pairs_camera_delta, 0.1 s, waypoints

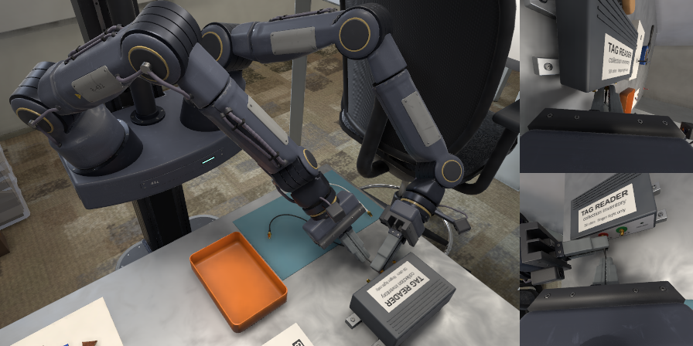R 201 161 750, 62 75 23, -75 65 -12, 1. L 229 178 726, -57 81 -11, -45 -42 -79, 7. Base. Camera 662, -2 -75 -66

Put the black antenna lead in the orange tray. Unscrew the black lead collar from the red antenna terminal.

R: position x=+0 y=+0 z=+1 rotation rx=-0.4 ry=-0.2 rz=-0.2 grip=-1 | L: position x=-1 y=-1 z=+1 rotation rx=+0.5 ry=+0.6 rz=+0.2 grip=-7 | base forward=+0 left=+0 turn_left=+0.0
